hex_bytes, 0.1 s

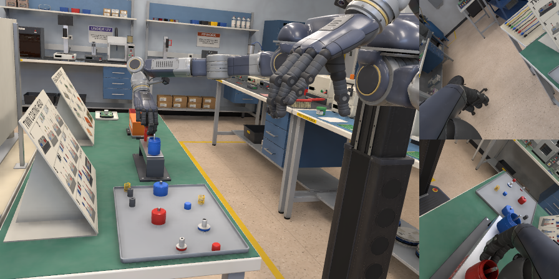R -190 336 1327, 0 100 0, 45 0 -90, 28, tips 15 23 125, 24 65 126, 6 66 125, -10 40 66, -21 39 59. L 155 87 552, 0 100 0, 96 0 27, 96, tips 15 12 123, 21 -106 124, 4 -106 125, -13 -107 122, -28 -104 102. Base. Camera 1314, 2 26 97, 100 -8 0

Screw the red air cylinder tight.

800800800800800800E3080082D7F28007E17F58097E97F2800800800800800800800800800800800800000800800800800800800800800800800800800800800800800800800
